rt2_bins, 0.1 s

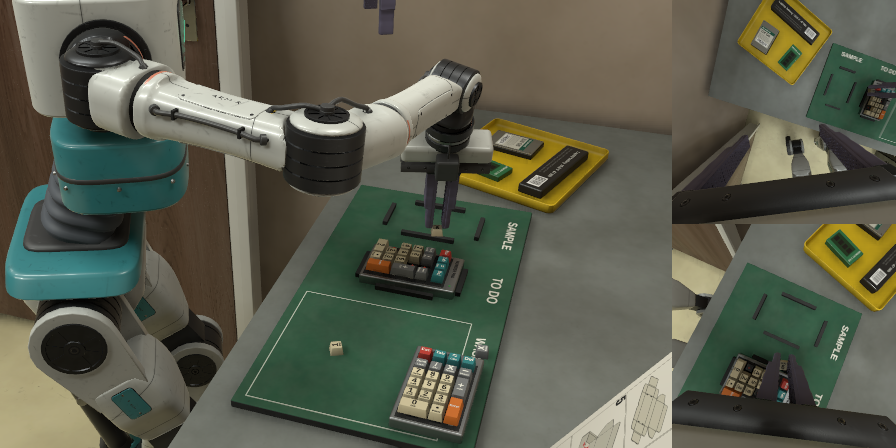R 518 -146 877, 5 25 -97, 98 -18 0, 14. L 480 180 1100, 0 0 -100, 0 -100 0, 128. Base. Camera 182 -1251 1580, 13 84 -53, 99 -15 1

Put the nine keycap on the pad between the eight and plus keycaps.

0 121 122 128 128 128 164 239 128 128 128 128 128 128 0 128 128 128
